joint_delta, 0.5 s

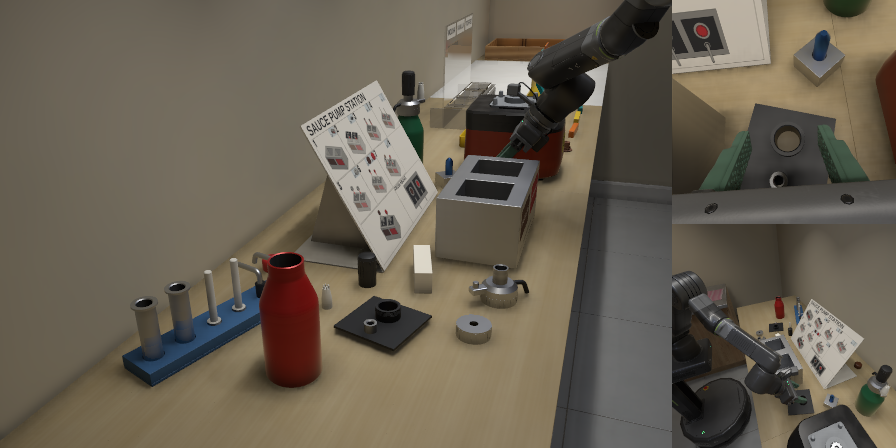R joints 50 59 55 40 46 108, 567 -524 86, 61 -1 -79, -2 -100 0, 60. Torso joints 454. Base. Camera 401 873 540, 35 -85 -40, -93 -36 -4

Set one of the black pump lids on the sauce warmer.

R499515496500490494500 B500500500
